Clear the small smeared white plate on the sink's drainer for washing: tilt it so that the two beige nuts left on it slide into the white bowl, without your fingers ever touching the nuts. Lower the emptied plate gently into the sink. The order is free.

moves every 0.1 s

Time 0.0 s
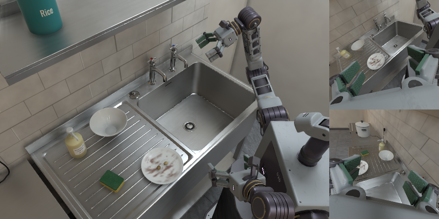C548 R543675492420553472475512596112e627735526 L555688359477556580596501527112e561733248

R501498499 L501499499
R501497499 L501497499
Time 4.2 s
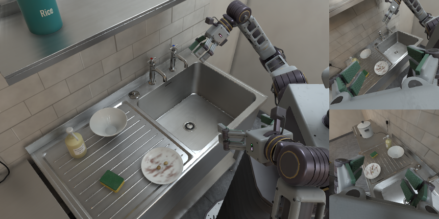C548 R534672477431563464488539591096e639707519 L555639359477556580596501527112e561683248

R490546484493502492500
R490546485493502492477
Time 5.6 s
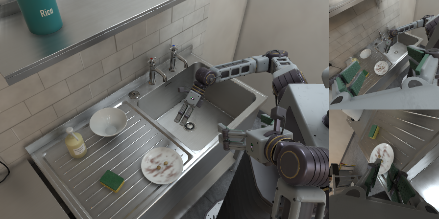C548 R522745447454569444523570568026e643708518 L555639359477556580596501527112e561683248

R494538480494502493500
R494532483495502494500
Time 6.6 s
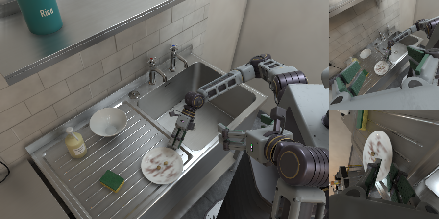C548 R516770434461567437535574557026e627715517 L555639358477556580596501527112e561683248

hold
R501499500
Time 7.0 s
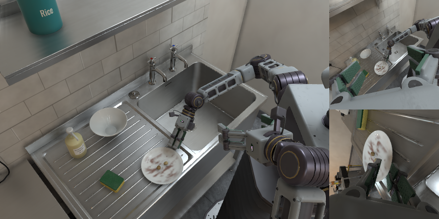C548 R516770434461567437535574557026e627715517 L555639358477556580596501527112e561683248

R500499499
R500500499
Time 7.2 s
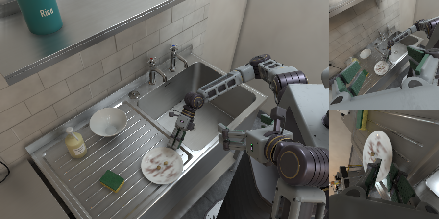C548 R516770434461567437535574557026e627716517 L555639358477556580596501527112e561683248

R501502499
R501504499
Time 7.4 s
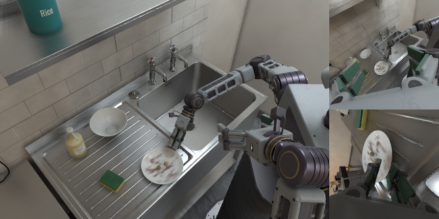C548 R516771434461567437535574557026e627716517 L555639358477556580596501527112e561683248

R501504499
R501504499
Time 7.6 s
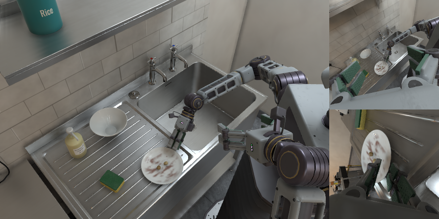C548 R516773434461567437535574557026e626717516 L555639358477556580596501527112e561683248

R501504499
R501504499
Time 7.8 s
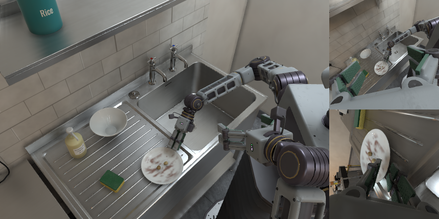C548 R516774434461567437535574557026e626718516 L555639358477556580596501527112e561683248

R501504500
R501504500
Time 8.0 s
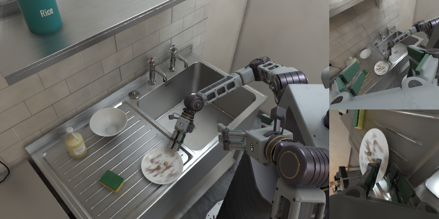C548 R516775434461567437535574557026e627718516 L555639358477556580596501527112e561683248

R501504500
R501504500
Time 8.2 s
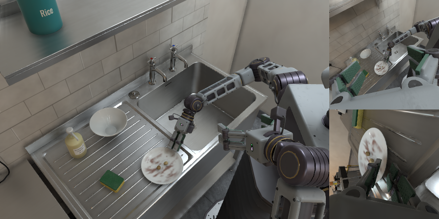C548 R516776434461567437535574557026e627719515 L555639358477556580596501527112e561683248

R501504500
R501504499
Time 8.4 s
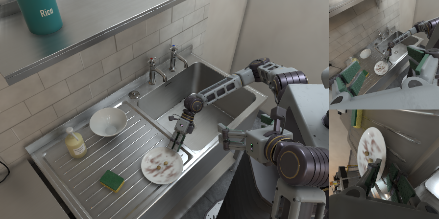C548 R516777434461567437535574557026e627719515 L555638358477556580596501527112e561683248

R501498500
R501498499
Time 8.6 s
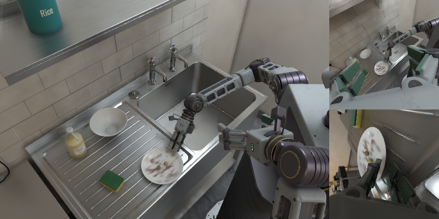C548 R516777434461567437535574557026e627719515 L555639359477556580596501527112e561683248

hold
hold
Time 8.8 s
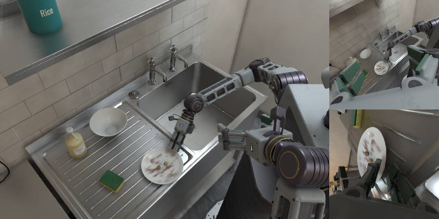C548 R516777434461567437535574557026e627719515 L555639358477556580596501527112e561683248

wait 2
R497499494
R494499489
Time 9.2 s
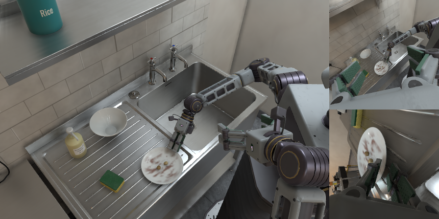C548 R515777433461567437535574557026e626720514 L555638359477556580596501527112e561683248

R493499487
R494499489
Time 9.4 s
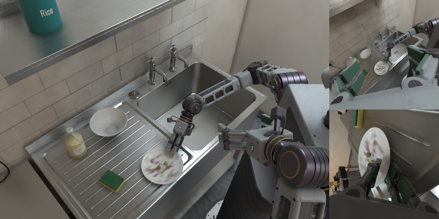C548 R514777430461567437535574557026e624723513 L555639359477556580596501527112e561683248

R496499491
R498500494500501501474
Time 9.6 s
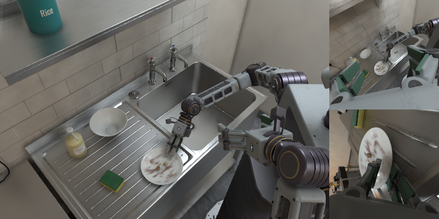C548 R512777428461567437535574557026e623724512 L555639358477556580596501527112e561683248

hold
R501499498500500500500
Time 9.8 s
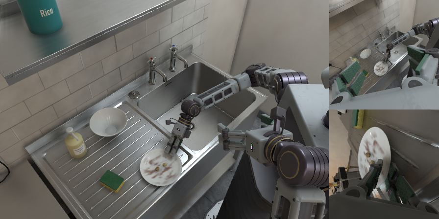C548 R512778428461567437535574557010e623725511 L555639358477556580596501527112e561683248

hold
hold
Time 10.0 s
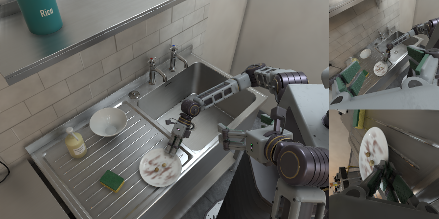C548 R512777428460566436535575556006e623725511 L555638358477556580596501527112e561683248

hold
R503499503499500501500
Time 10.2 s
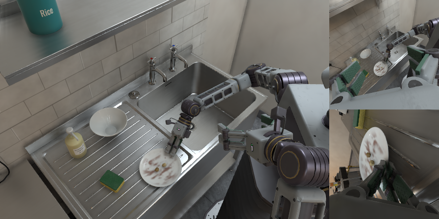C548 R512777428460566436535575556006e623725511 L555639358477556580596501527112e561683248

R506499506497500502500
R510498512496500503500
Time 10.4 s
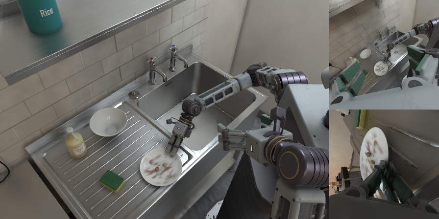C548 R513778429459564435534577554006e625724512 L555639358477556580596501527112e561683248

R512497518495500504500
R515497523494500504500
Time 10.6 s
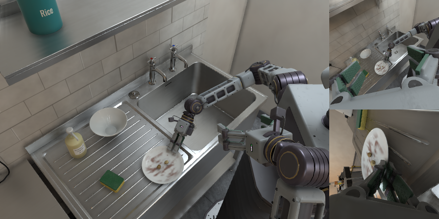C548 R515777433458560433532580551005e629721514 L555639358477556580596501527112e561683248

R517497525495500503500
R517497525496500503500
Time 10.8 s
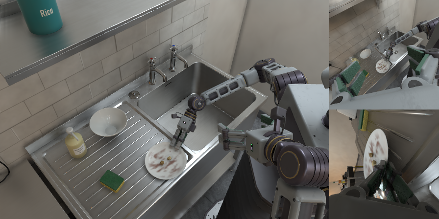C548 R519777438456557430530582548005e635719514 L555638359477556580596501527112e561683248

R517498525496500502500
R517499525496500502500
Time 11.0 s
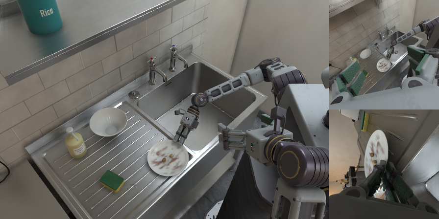C548 R523777444455554429528584546007e641718514 L555638359477556580596501527112e561683248

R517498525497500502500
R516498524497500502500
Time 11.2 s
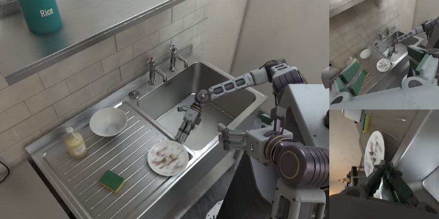C548 R526777450454551428527586544001e647719512 L555639359477556580596501527112e561683248

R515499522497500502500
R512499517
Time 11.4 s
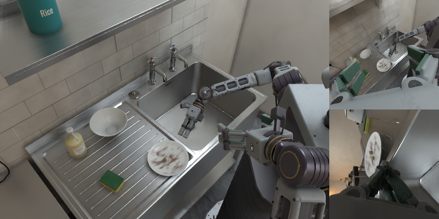C548 R529777455453549426526587542000e652720510 L555638359477556580596501527112e561683248

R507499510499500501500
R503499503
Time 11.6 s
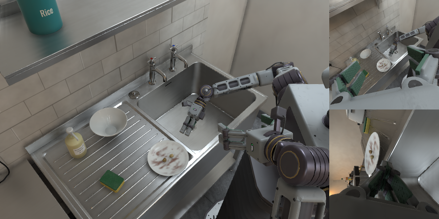C548 R531777458453548426525588541000e654720509 L555638359477556580596501527112e561683248

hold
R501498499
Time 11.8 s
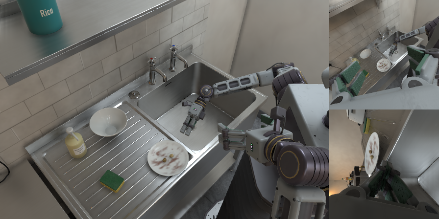C548 R531777458453548426525588541000e654720508 L555639359477556580596501527112e561683248

hold
hold
R500497497501500500526
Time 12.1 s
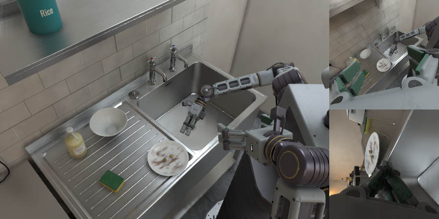C548 R531777458453548426525588541000e654720508 L555639359477556580596501527112e561683248

R497496494502499499500
R494494490504499497500
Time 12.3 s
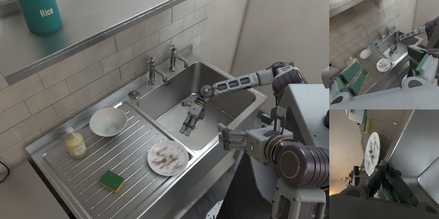C548 R530776457454549426525587542009e653719509 L555638359477556580596501527112e561683248

R492492487506499496500
R490489483508498495500
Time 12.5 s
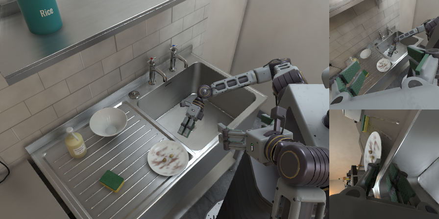C548 R528775454456554428528584546026e649716513 L555638359477556580596501527112e561683248

R489489482508498495500
R490489483508498496500
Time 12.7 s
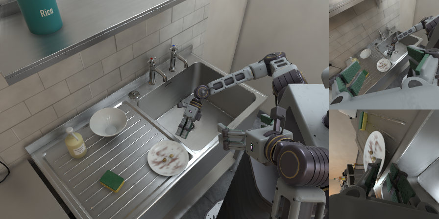C548 R526773450459560431530580552026e642710518 L555639359477556580596501527112e561683248

R492491485507498496500
R495492489505499497500
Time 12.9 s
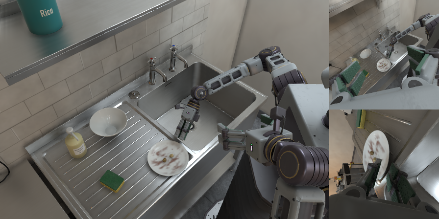C548 R523771447462565434532576556026e635705521 L555639359477556580596501527112e561683248

R497494494503500498500
hold
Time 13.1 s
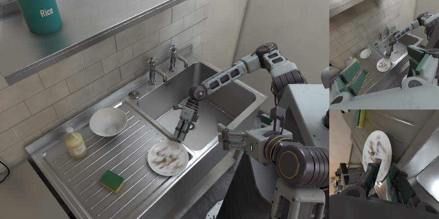C548 R522770446464567435533574558026e632702522 L555639359477556580596501527112e561683248

hold
R502498499
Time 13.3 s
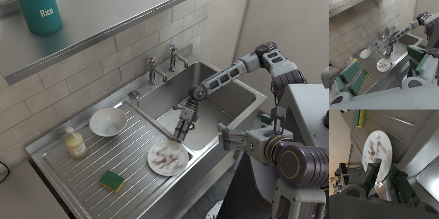C548 R522770446464567435533574558026e631702522 L555638359477556580596501527112e561683248

hold
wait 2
R502498499
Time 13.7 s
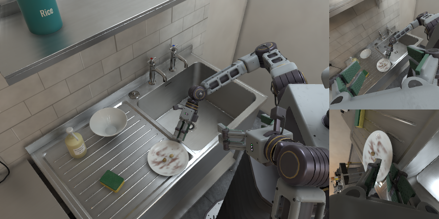C548 R522770445464567435533574558026e631702522 L555639359477556580596501527112e561683248

R502497499
R502497499
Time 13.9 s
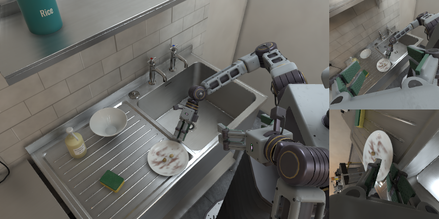C548 R523770445464567435533574558026e631702522 L555639359477556580596501527112e561683248

hold
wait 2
R501500499
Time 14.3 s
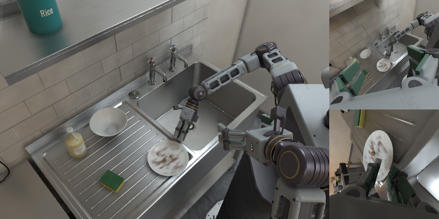C548 R523770445464567435533574558026e631702522 L555639359477556580596501527112e561683248

R501502499
R501503498
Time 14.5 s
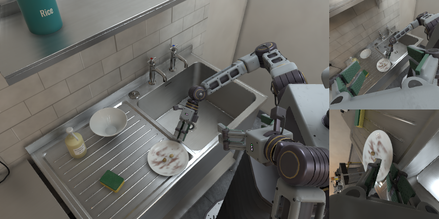C548 R522770445464567435533574558026e631702522 L555639359477556580596501527112e561683248

R501503498
R501503499
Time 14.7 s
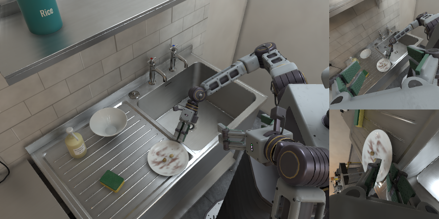C548 R522772445464567435533574558026e631702522 L555639359477556580596501527112e561683248

R501504499
R501504499
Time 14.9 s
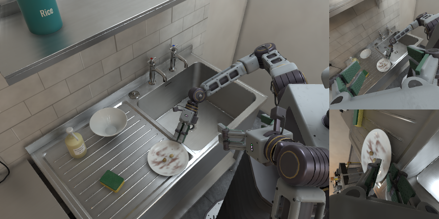C548 R522773445464567435533574558026e630703522 L555639359477556580596501527112e561683248

R501504500
R501504500
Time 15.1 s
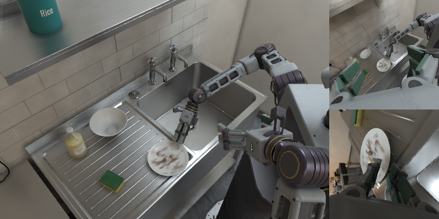C548 R522774445464567435533574558026e630704522 L555639359477556580596501527112e561683248

R501504500
R502504500
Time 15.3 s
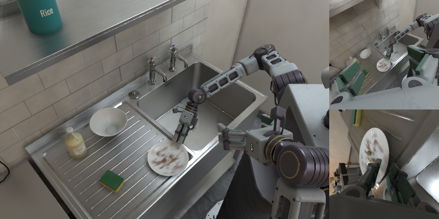C548 R522775445464567435533574558026e630705521 L555639359477556580596501527112e561683248

R502504500
R501504499
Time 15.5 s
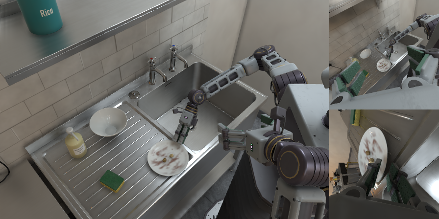C548 R522776445464567435533574558025e630705521 L555638359477556580596501527112e561683248

R501498499
hold
